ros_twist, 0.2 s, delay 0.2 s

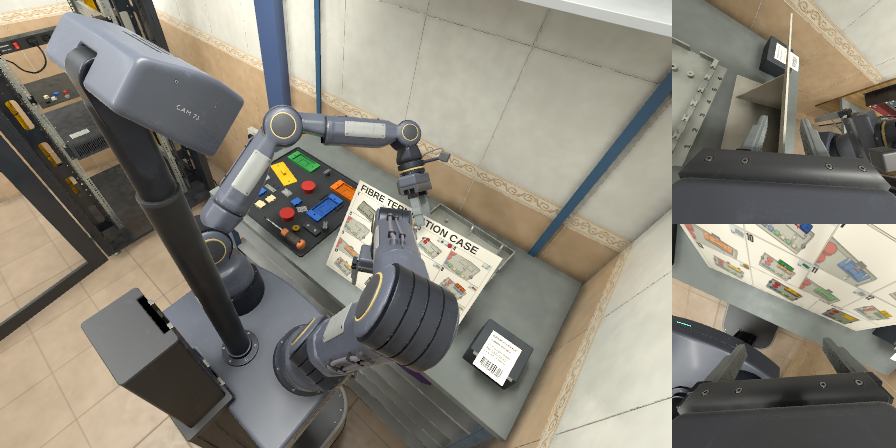R 291 -170 180, 0 0 -100, 50 -87 0, 110. L 485 -161 255, -36 -66 -66, -86 -3 50, 46. Base. Camera -109 -364 902, 50 42 -76, 67 -75 2

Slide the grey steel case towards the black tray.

right_twist: {linear: {x: 0.000, y: 0.000, z: 0.000}, angular: {x: 0.00, y: 0.00, z: 0.00}}
right_gripper: {position: 0.110}
left_twist: {linear: {x: -0.002, y: 0.001, z: -0.006}, angular: {x: 0.00, y: 0.00, z: 0.00}}
left_gripper: {position: 0.046}
cmd_vel: {linear: {x: 0.000, y: 0.000}, angular: {z: 0.00}}
